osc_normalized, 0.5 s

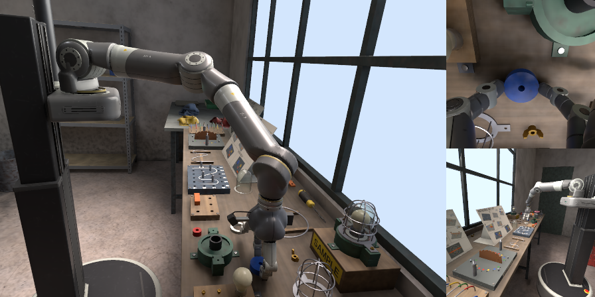R 484 -537 24, 0 2 -100, 29 96 2, 52, tips 0 -37 176, 30 122 159, 0 38 178, -30 124 157. Base. Camera 149 -1012 531, 37 87 -32, 93 -37 6

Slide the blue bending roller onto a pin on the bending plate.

[0.001, -0.001, 0.079, 0.000, 0.000, 0.000, 0.56, 0.000, 0.061, -0.012, 0.000, -0.096, 0.073, 0.000, -0.085, -0.016, 0.000, -0.086, 0.070, 0.000, 0.000, 0.000]
